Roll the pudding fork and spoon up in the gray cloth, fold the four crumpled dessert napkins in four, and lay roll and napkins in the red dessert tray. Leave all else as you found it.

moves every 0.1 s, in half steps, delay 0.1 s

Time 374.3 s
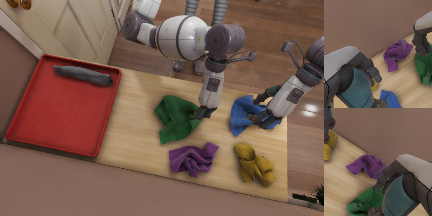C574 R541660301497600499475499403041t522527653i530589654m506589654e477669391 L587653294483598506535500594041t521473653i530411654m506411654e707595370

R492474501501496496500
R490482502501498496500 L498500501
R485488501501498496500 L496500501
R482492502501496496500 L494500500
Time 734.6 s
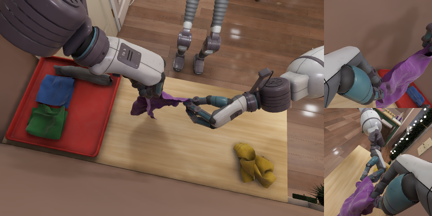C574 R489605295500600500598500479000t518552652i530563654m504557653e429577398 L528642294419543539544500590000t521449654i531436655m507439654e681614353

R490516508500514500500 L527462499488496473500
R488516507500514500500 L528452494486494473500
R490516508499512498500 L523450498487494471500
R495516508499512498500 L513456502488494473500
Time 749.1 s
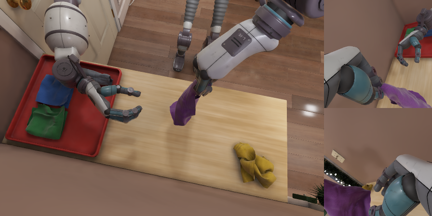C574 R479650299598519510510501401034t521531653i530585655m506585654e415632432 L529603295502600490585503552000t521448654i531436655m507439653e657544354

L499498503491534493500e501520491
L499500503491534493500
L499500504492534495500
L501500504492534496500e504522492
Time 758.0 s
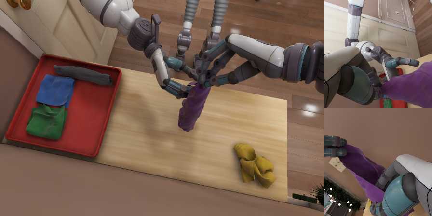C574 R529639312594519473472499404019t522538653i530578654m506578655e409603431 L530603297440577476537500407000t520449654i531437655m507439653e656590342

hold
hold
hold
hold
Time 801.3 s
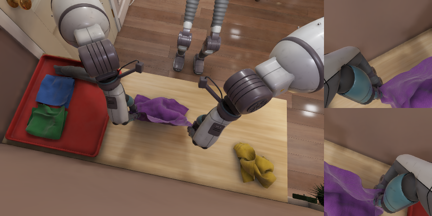C574 R478660294530594514482520404000t519554652i532563655m503560654e419618415 L532656278486596525527479594000t518447653i530437655m505435655e642568342

R523448562488498502500 L526446565488500502500
R522450560488500502500 L526446565489500504500e556446531
R524454559489500500500 L525448561489500504500e550450531
R523458558489500500500 L525452561491500503500e547458530
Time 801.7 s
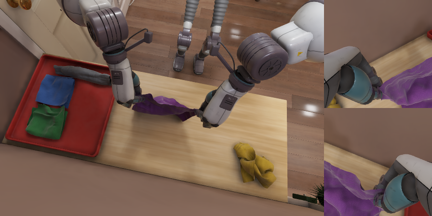C574 R483650305528596505482510402000t519554652i531563655m503560654e413615426 L536645291483597516527489596000t518447653i530437655m505435655e654556348

R523458558490500502500 L525456561490500502500e544464528
R524458559488500502500 L525456563488500502500e545464530
R525458563488498502500 L527458567488500502500e548468531
R527458567488498502500 L528456571489502504500e557490528
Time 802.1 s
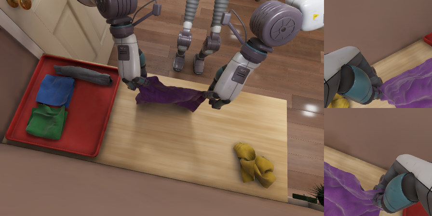C574 R487641317527596497482502402000t519554652i531563655m503560654e409611435 L541636303481598507527498596000t518447653i530437655m505435655e664547354

R527460569488500502500 L528458571489502504500e564510523
R527462567487500500500 L529460566489500504500e558508524
R526466561487500500500 L526464561488500502500e543494525
R522468554490500502500 L523466556490500502500e535486526
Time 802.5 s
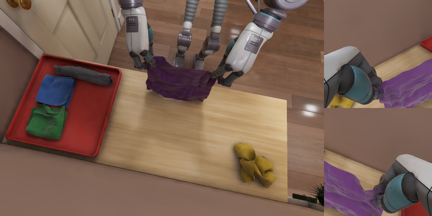C574 R493633330526596488482492402000t519554652i531563655m503560654e405607445 L547627317478598499527507596000t518447653i530437655m505436655e675547359

R518472544492500501500 L517472547492500501500
R512480534494498500500 L513480536494500502500e526506512
R509490518 L507490519e516512503
Le508510499
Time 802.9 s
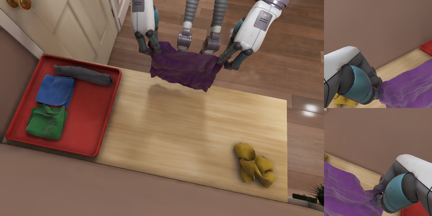C574 R496628339525595482483486403000t519554652i531562655m503560654e404604452 L550622326477597493527514595000t518447653i530437655m505436655e682545364

L499500498
hold
hold
hold
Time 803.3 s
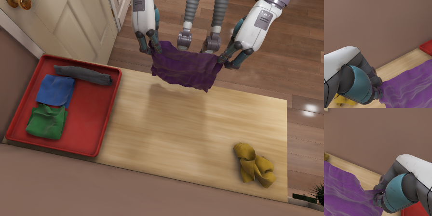C574 R496628339525595482483486402000t519554652i531562655m503560654e404604452 L550622326477597493527513595000t518447653i530437655m505436655e683547364

hold
R500500500 L500500500
L500500500
hold
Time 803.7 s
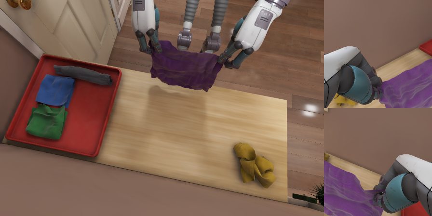C574 R496628339525595482483486402000t519554652i531562655m503560654e403604452 L550622326477597493527513595000t518447653i530437655m505436655e683547364

hold
R501500502
hold
hold
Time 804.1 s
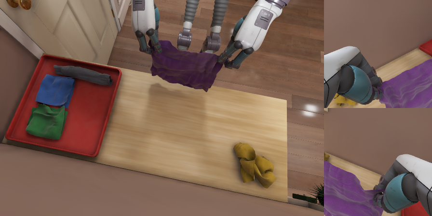C574 R496628339525595482483486402000t519554652i531562655m503560654e403604452 L550622326477597493527513595000t518447653i530437655m505436655e683546364

hold
hold
hold
hold
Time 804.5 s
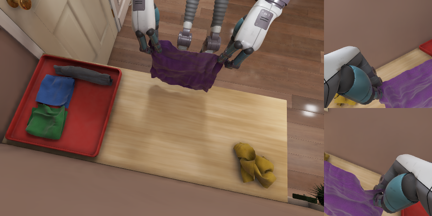C574 R496628339525595482483486402000t519554652i531562655m503560654e403604452 L550622326477597493527513595000t518447653i530437655m505436655e683546364

hold
R500510500 L502510499
R499520498503502501500 L502522499502502499500
R499528498504502501500 L502532499504502499500
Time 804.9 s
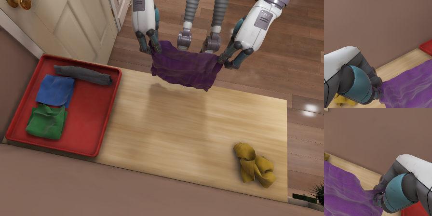C574 R496629339525595482483486402000t519554652i531562655m503560654e403604452 L550623326477597493527513595000t518447653i530437655m505436655e683547363

R499530496506500500500 L501532497504500499500
R497530492506500500500 L501532491504500499500
R497528486506500498500 L497528486504500501500e493510492
R495526476506500498500e503506484 L494526477506500500500
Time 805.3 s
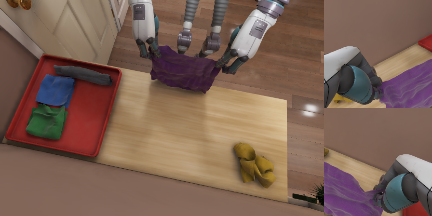C574 R496635338525596486482490402000t519554652i531562655m503560654e404606451 L551629325478597496528510595000t518447653i530437655m505436655e682550362

R493526469506500498500 L493524470508500497500
R491524463506500500500 L493524464508500497500
R491526463506500500500 L491526463506500498500
R491524463506500500500 L488526462506500500500
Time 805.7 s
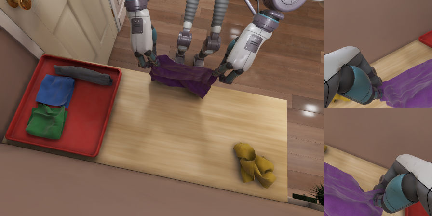C574 R494640332526596491482495402000t519554652i531563655m503560654e405608447 L549635319479598501528505596000t518447653i530437655m505435655e679552359

R489526464506500498500 L488526462506500500500
R488526462506500498500 L487526460508500497500e477506485
R486528462508500499500 L487526458508500497500e470508483
R485526459508500499500 L484526457508498497500e468510482
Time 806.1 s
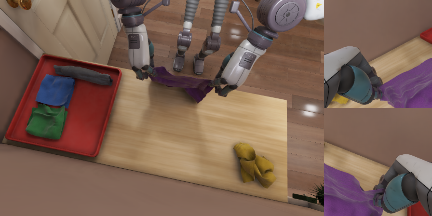C574 R492646324527596495482500402000t519554652i531563655m503560654e407611441 L547640311481598506529499596000t518447653i530437655m505435655e675555356

R484528457508500499500 L483530455508498499500e470516481
R482526457506500500500 L481528454506500500500e465514481
R482526457506502500500 L483528453506500498500
R480526458508502499500 L481528454508500497500
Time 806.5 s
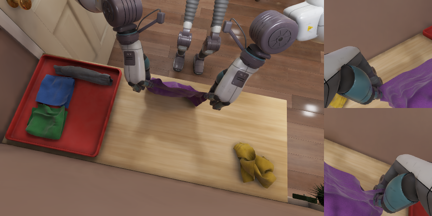C574 R489651316528596501483506402000t519554652i531563655m503560654e409613435 L543646302482598512528494596000t518447653i530437655m505435655e669557352

R482528457508500499500 L481528454508500497500
R480526458508500499500 L481530454508500499500
R483528459508500497500 L482530456508500497500e462520482
R482526457508500499500 L482530456508500497500e460520483
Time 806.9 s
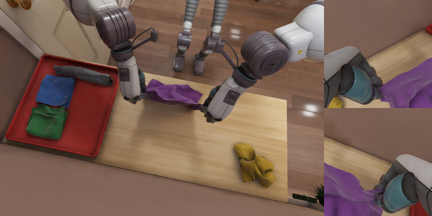C574 R485656308529595507482513402000t519554652i532563655m503560654e412616428 L540652293484597518528487595000t518447653i530437655m505435655e661562348

R482528457508500499500e517506466 L482528456508500497500e458522485
R482528456508502499500e519504463 L481534454508498499500e460532483
R481528454508502499500 L480534450508498499500e457536482
R481532454508500499500 L480536450508500497500e455540482
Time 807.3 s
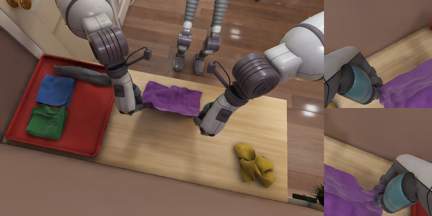C574 R481663298530594514482520404000t519554652i532563655m503560654e417618419 L535659283485596524527480594000t518447653i530437655m505435655e651569343

R480532452508500499500 L480534450508500497500e451536484
R481530454508500499500 L479536454508500497500
R480526458508500499500 L480532456508500497500
R482526464508500499500 L484530461508500497500
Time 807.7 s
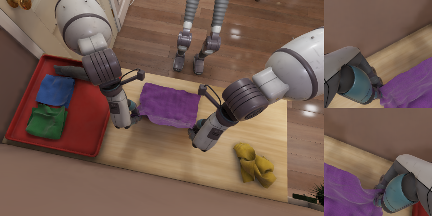C574 R478668290531593519483525405000t519554652i532563655m503560654e421620413 L532665275487595530527475593000t518446653i530437655m505435655e643575341

R486524467506500500500 L483526466506500498500
R487518471504502501500 L485520471504500499500
R492514477 L491516480504500499500
R494506489502500499500 L496508489
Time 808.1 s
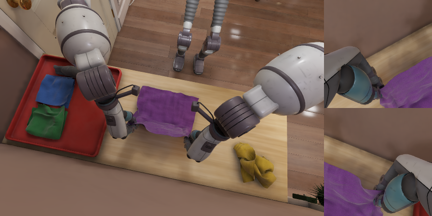C574 R475673284532592524483530406000t519554652i532563655m503560654e426622406 L529670268489593534527470591000t518446653i530437655m505435655e634583339

hold
R500498500
L500498500
hold
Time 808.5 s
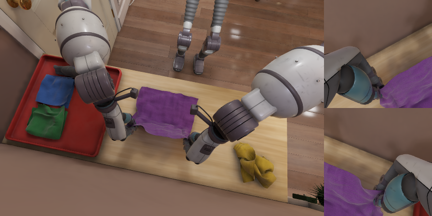C574 R475673283532591524483531406000t519554652i532563655m503560654e427622405 L529671268489593535527469591000t518446653i530437655m505435655e633584339

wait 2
R497502499 L499500498
hold
L499500498
hold
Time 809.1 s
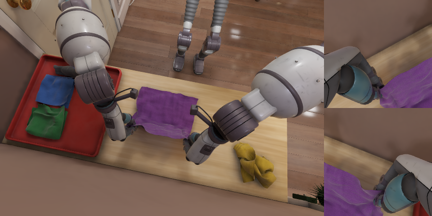C574 R474673283532591524483531406000t519554652i532563655m503560654e427622405 L529671267489593534527469591000t518447653i530437655m505435655e632584339

hold
hold
R503494508494502502500 L503494508494500502500e513484502
R508490516489502504500 L506488517489498504500e529470504
R510486526484502504500 L510482526485498506500e541458508
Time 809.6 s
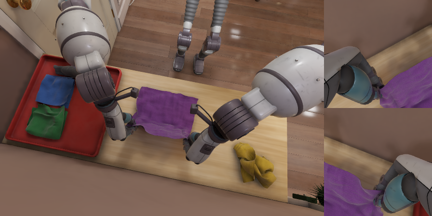C574 R475673283532592522482528406000t519554652i532563655m503560654e426622406 L529670267488594532527472592000t518447653i530437655m505435655e633584339

R511484530482502502500 L510480533483500506500e544460509
R512490532482502502500 L512486534482500504500e544468509
R512492532480502503500 L511488534481500505500e545468511
R512496534482500504500 L511496536481498505500e543472512
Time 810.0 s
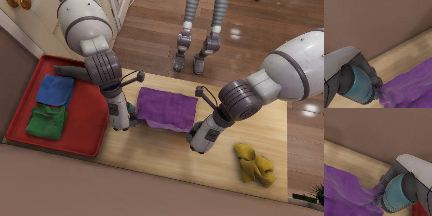C574 R477670289530595509481516403000t519554652i532563655m503560654e421622414 L531667274484597520527484595000t518447653i530437655m505435655e642576341

R511498536482500504500 L511498541483500506500e536476510
R512500538482502504500 L514502544483500506500
R511502541481502505500 L512500545481500507500
R513500540481500507500 L513502548481500505500
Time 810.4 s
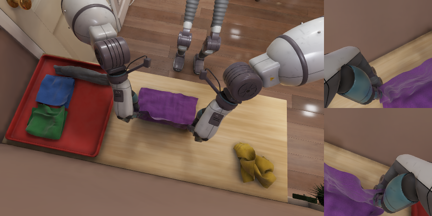C574 R479670296526596496479502402000t519554652i531563655m503560654e415622424 L533666281480598507527498596000t518447653i530437655m505435655e650571343

R513502540481500507500e479494548 L512502549481500505500
R511500541481502507500 L513502546482500504500
R511502541481502507500 L512504545482500504500e536520506
R512504538481502507500e493502528 L510508545482500504500e532526505
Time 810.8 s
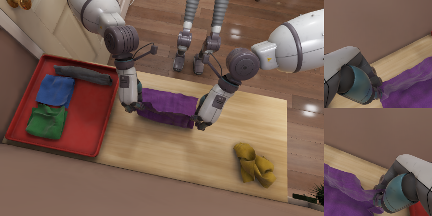C574 R481670304520596481479486403000t519554652i531563655m503560654e411622436 L535667291477597493527514595000t518447653i530438655m505435655e660574345

R512512538481502507500e489506540 L510514545481500507500e531534504
R512518538483502506500 L510526545481500507500
R509522537483502506500 L511530543481500507500
R511528534483502506500 L511538541484500504500
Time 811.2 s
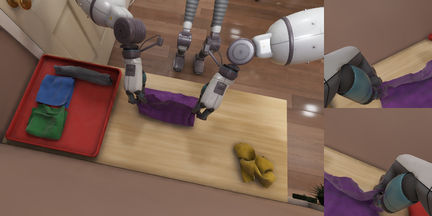C574 R483672311516594471478474406000t519554652i531562655m503560654e409623442 L537669299473594481526526593000t517447653i530438655m505435655e664580345

R507530531485502506500 L509538535484500504500e515548501
R508528527487502505500 L507536530487500505500e509544501
R506528523487500505500 L506536528487500505500
R507530519488500502500 L506536523489500504500
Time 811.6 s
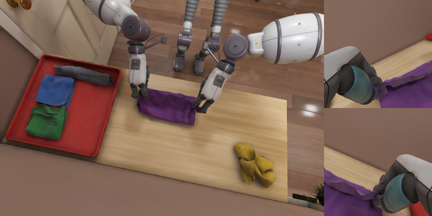C574 R485678316512591461478464409000t519554652i531562655m503560654e408626449 L539676305470591472525536590000t517447653i530438655m505435655e667590346

R506530517490500502500 L508536521490500502500
R506526515492500501500 L506532517492500501500
R502520512492500503500 L503526514492500503500e503526501
L501514508
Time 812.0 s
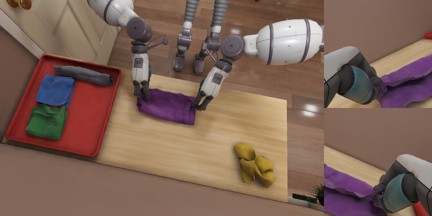C574 R486683319510589455479458412000t519554652i531562655m503560654e408629452 L540683309469589466525542587000t517447653i530438655m505435655e669599346

R501504502 L499506503
hold
hold
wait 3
R498500507 L503500508500502500500
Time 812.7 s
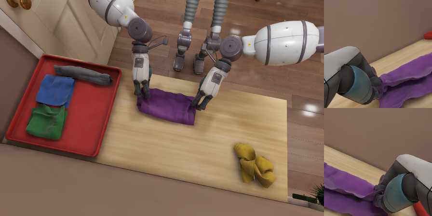C574 R486684320510588454479456412000t519554652i531562655m503560654e409630453 L540684310468588464524544587000t517447653i530438655m505435655e668601346

R497502514499500498500 L505500513
R497502516 L506500517
R497500514 L505500513t508465484
Rt505521490i497485493m503496496 L503500508t507477490i499515493m502506495
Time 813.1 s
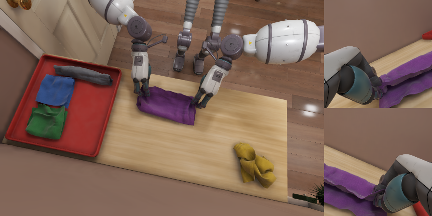C574 R485684322510588454479456413000t519554652i531562655m503560654e408629455 L541684312468588465525544586000t517447653i530438655m505435655e669601347

Rt503498498i499503498m502511500 Lt505500497i499494500m501493498
Rt502481501i500515500m501518500 Lt504517500i499484500m501486499
Rt503478502i500518500 Lt503520501i498481501m500484500
R501500502t504479502i499518500m501514500 Lt503521502i498482499m500488501
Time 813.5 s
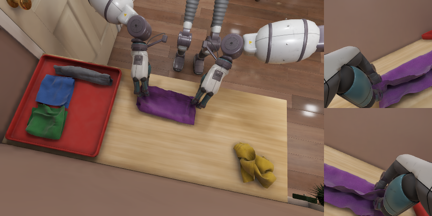C574 R485684323510588454479456413005t520546652i530571654m505572654e408629456 L541684313468588465525544586006t521453652i530429655m506426654e670602347

Rt501492500i499508500m501507500 Lt500509501i500492500m500495501
Rt500499500i500501500 Lt500501500i500499499
Rt499503500
Rm500499500
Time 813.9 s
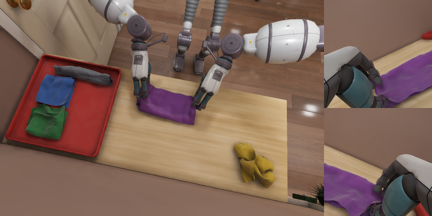C574 R485684323510588454479456413029t522533653i530582655m506582654e408629456 L541684313468588465525544586029t521467653i530417655m506418655e670602347

Li500501500
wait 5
L501500502
hold
hold
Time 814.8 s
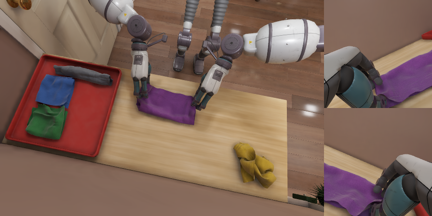C574 R485684323510588454479456413026t521535653i530581655m506581654e408629456 L541684313468588465525544586027t521466653i530419654m506418655e670602347

hold
R501500508504500501500t500499500i500501500m500501500 L503502508503500497500t500501500i500499500
R502500516509500501500 L506502515509500495500e495480498
R501500525515500501500 L506500523512500493500
R500500530517500500500 L506498523512498491500
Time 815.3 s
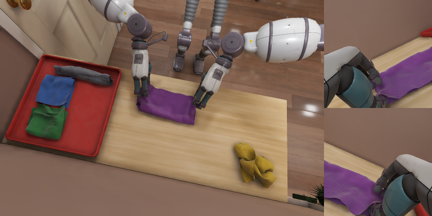C574 R486684325510590457479460411027t521534653i530582655m506582654e407628456 L542685315470590468526540588028t521466653i530418654m506418655e670600347

R501500532520500501500 L507500525512498491500
R502502529520502501500 L506498521512498491500t500501500i500499500m500498500
R503502525518502502500 L506490517511500494500
R501498519513502502500t500498500i500502500m500502500 L507480512509500495500e500468500
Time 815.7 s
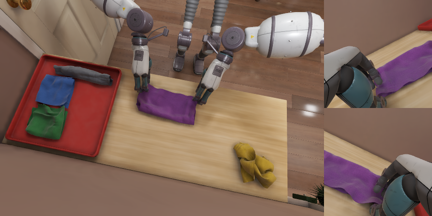C574 R486685332509595469479471407027t521534653i530582655m506582654e406624457 L543684320475594475527532591029t521467653i530417654m506417655e669597346

R500488513510502503500t500497500i500503500m500503500 L510466511506498493500e504456501
R499476509507502502500 L512454510506498493500e503448503
R499460504505504502500 L515448505506500493500e514448508
R499450504503506503500 L517448500507500495500t500501500i500499500e517448511
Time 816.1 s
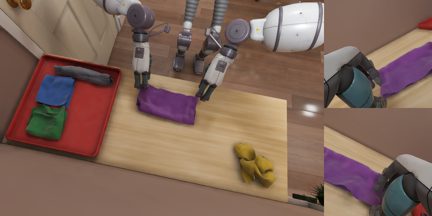C574 R486682335508596475477477405033t521531653i530585655m506585654e406623456 L545677322478595479527527593030t521467653i530417654m506416655e670589347

R501442504503506503500e498482488 L523452494505500496500
R501444502505508502500t500499500i500501500m500501500e498482484 L532454488504498494500
R502448495505512502500t500495500i500505500m500505500 L545456477506498493500
R507454491507516502500m500505500 L555454469506500493500
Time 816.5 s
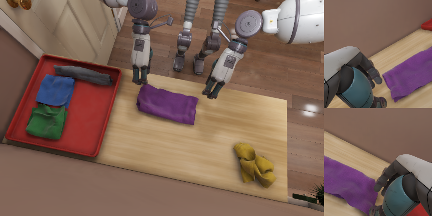C574 R485671335505597477473479406034t521531653i530585655m506585654e406619454 L551668321482597482527522594031t521468653i530416654m506416655e674579349

R512458485509520501500 L565454461507500495500e559456540
R515458477509524501500 L572454459507500495500e563456545
R519458472510530503500 L579456454507498495500e565460549
R523460470511532502500 L580458451506500493500e563468549
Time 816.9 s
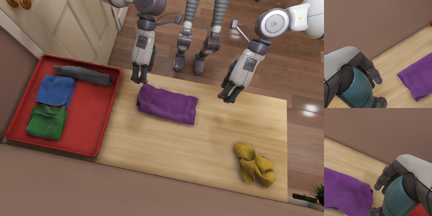C574 R487662332502598481459484410043t521526653i530590655m506590654e408621444 L564658314485598487528517594032t521468653i530416654m506416655e686570357

R524460468511534502500 L578458450505500496500e554470548
R524460466511534502500 L576460453505500496500e551472547
R523466470510532503500 L570466459505498496500e543476542
R522468473510528503500 L563468462503498497500e536484536
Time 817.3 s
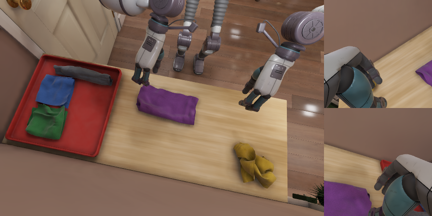C574 R492654326498599489440490421043t521526653i530590655m506590654e417626424 L580650304489599490528513595032t521468653i530416654m506416655e698564367

R517478477508522504500e538492431 L548476469503500497500e530506525
R512480481505518502500e528480447 L536480476503500497500e528520519
R507490489 L521490488e519518510
R502496495503504501500 Le508510504
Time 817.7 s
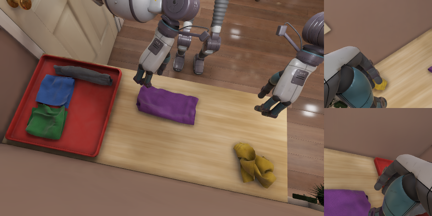C574 R495650323496600494429493430043t521526653i530590655m506590654e424625410 L590646299490599492528510595032t521468653i530416654m506416655e705564373

L500498500
hold
hold
R507508495500508500500t501498500i500501500m500501500
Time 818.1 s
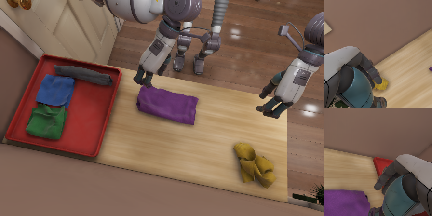C574 R495649322495600495428493431043t521526653i530590655m506590654e425624408 L590645298491599492528510595032t521468653i530416654m506416655e706566373

R515514488501516497500e520506473
R521522482503522497500m500501500e522480460
R524524478503526497500e518452455
R526526478503528497500e522436449
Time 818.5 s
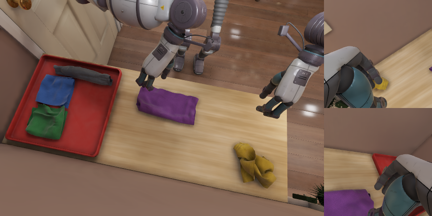C574 R498653320496600497421495439046t522525653i530591655m506591654e428623404 L590645298491599492528510595032t521468653i530416654m506416655e706566373

R528528477503530497500e528438447
R526530478503532497500e534446447
R524530478502532495500e534456453
R521530482503530497500e534464458
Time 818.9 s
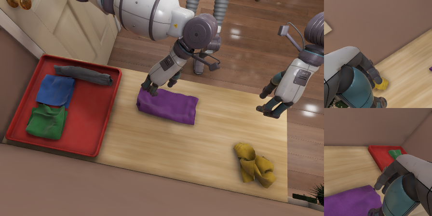C574 R503659316498600499409498458046t522525653i530591655m506591654e434612393 L590645298491599492528510595032t521468653i530416654m506416655e706566373

R516528486501530497500e530472466
R513530489500528500500e531478467
R511528490500528500500e531482469
R510530492500530500500e528484473
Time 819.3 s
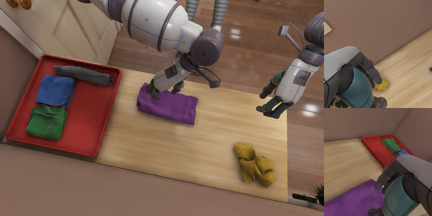C574 R506665313500600500403500477046t522524653i530591655m506591654e440606386 L590645298491599492528510595032t521468653i530416654m506416655e706566373

R510530492500530500500e532484471
R511532494500530500500e531490474
R511530494500530500500e528496477
R507532495500530500500e527502480
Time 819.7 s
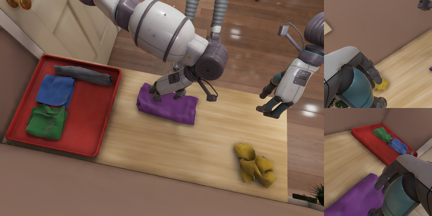C574 R509671311500600500400500499046t522524653i530591655m506591654e446603380 L590645298491599492528510595032t521468653i530416654m506416655e706566373

R506532493500528500500e527502480
R505532496502524499500e522494484
R505530496502520499500e522488484
R504528499500514500500e517488487
